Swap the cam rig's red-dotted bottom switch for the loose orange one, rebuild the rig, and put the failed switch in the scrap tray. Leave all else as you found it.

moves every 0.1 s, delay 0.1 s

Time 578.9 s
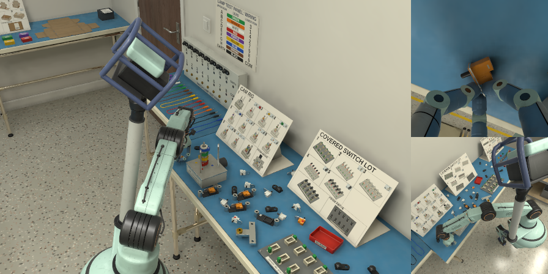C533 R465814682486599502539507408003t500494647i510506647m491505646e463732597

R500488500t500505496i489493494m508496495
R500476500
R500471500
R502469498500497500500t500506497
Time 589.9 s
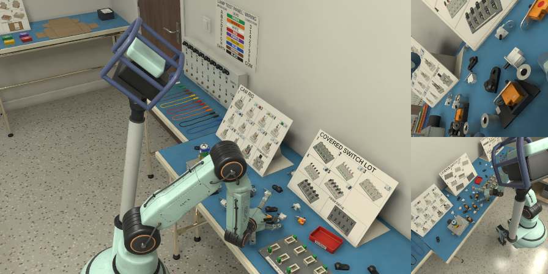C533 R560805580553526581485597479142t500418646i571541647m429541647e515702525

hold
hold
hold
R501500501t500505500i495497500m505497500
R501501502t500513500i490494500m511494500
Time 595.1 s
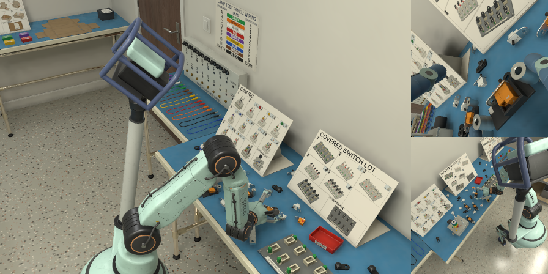C533 R560796583552526582486597478109t500448648i562529648m440528648e510697525

R475471530498485500500
R470472535498483500500
R471473535498483501500
R471473535498482501500
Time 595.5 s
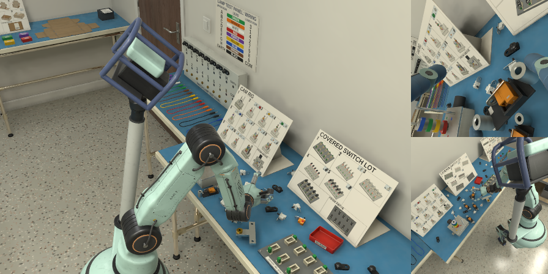C533 R548783596534529589491596472109t500448648i562529648m440528648e497687525

R470473536498481501500
R470473536499482500500
R471473535499482500500
R471472536499481501500
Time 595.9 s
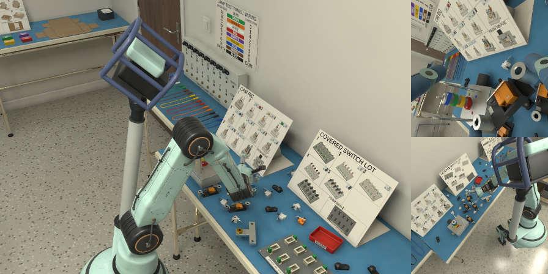C533 R534772612509532594498595468109t500448648i562529648m440528648e488681526

R470473537500481501500
R470476537501482501500
R469479538501482501500
R467484540501481501500
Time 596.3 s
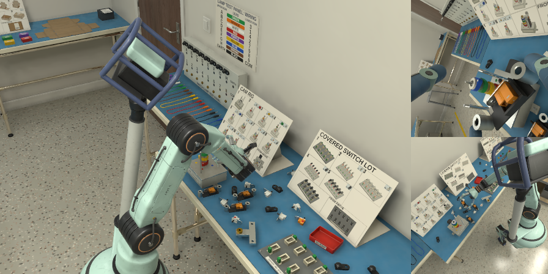C533 R520761628483533593506595468109t500448648i562529648m440528648e484679529

R467492540502481500500
R472501536502484501500
R476506530502487501500
R483506520501491501500
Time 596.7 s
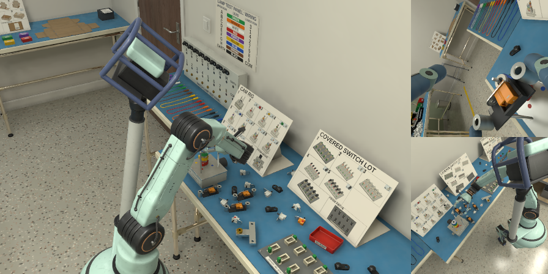C533 R506758644460531586513595472109t500448648i562529648m440528648e487683538

R490504512501494500500
R494503507501496500500
R497502504
R498501502
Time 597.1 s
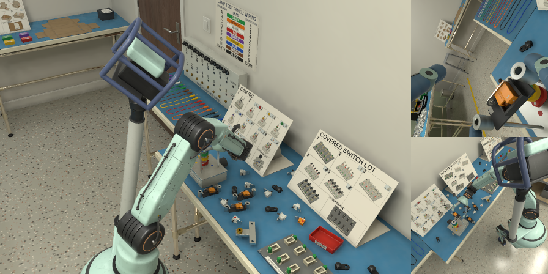C533 R502760649452530583516595474109t500448648i562529648m440528648e489687544

hold
hold
hold
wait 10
R502503501498499499500
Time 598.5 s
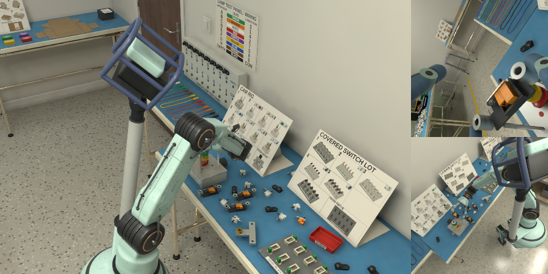C533 R502760649453530583515595474109t500448648i562529648m440528648e489687544

R503507501497498499500
R502509501
R501508500
R500504500500500499500
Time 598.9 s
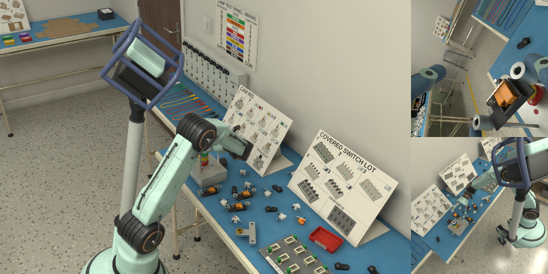C533 R502763649451532581517595472108t500448648i561528648m439528648e490689546

R500502500
hold
hold
hold
